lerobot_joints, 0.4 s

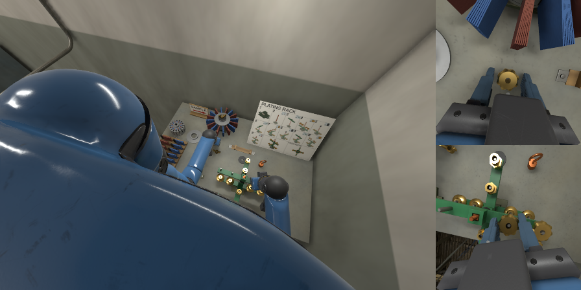R joints -39 -13 131 -1 -98 1, 340 -12 1054, 27 20 -94, 61 -79 1, 36. L joints 17 -1 84 0 -63 -1, 482 335 862, 33 9 -94, 28 -96 0, 50. Torso joints 844. Base. Camera 84 36 1751, 39 27 -88, 56 -83 0
{"right_j1.pos": -38.6, "right_j2.pos": -12.5, "right_j3.pos": 130.8, "right_j4.pos": -0.8, "right_j5.pos": -98.5, "right_j6.pos": 0.9, "right_grip.pos": 38, "left_j1.pos": 16.8, "left_j2.pos": -0.9, "left_j3.pos": 84.4, "left_j4.pos": 0.5, "left_j5.pos": -63.2, "left_j6.pos": -0.9, "left_grip.pos": 53, "t1.pos": 844.1, "forward.pos": 0.0, "left.pos": 0.0, "turn_left.pos": 0.0}

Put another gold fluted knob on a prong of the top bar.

{"right_j1.pos": -38.8, "right_j2.pos": -13.0, "right_j3.pos": 129.4, "right_j4.pos": -0.8, "right_j5.pos": -96.6, "right_j6.pos": 1.0, "right_grip.pos": 26, "left_j1.pos": 16.9, "left_j2.pos": -0.8, "left_j3.pos": 84.1, "left_j4.pos": 0.6, "left_j5.pos": -63.1, "left_j6.pos": -1.1, "left_grip.pos": 53, "t1.pos": 844.0, "forward.pos": 0.0, "left.pos": 0.1, "turn_left.pos": 0.0}
